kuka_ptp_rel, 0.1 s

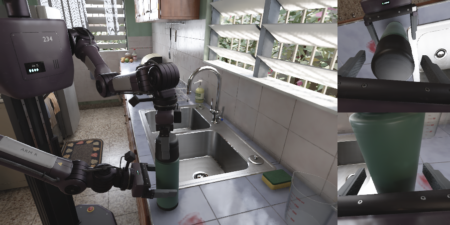R joints 60 23 -110 65 25 0 77, 661 30 100, 68 68 -26, 71 -71 0, 107. L joints 54 -15 -9 53 -5 -107 -129, 658 28 239, 3 -1 -100, -48 88 -2, 104. Torso joints 892. Camera 929 -416 569, -47 79 -40, 86 51 0

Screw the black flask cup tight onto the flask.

R: PTP_REL {A1 0.85, A2 3.87, A3 -1.09, A4 5.25, A5 0.92, A6 -1.01, A7 -1.05}
L: PTP_REL {A1 -1.39, A2 1.30, A3 -4.14, A4 5.99, A5 10.14, A6 -1.23, A7 -7.66}
SET_torso({t1 -0.9})
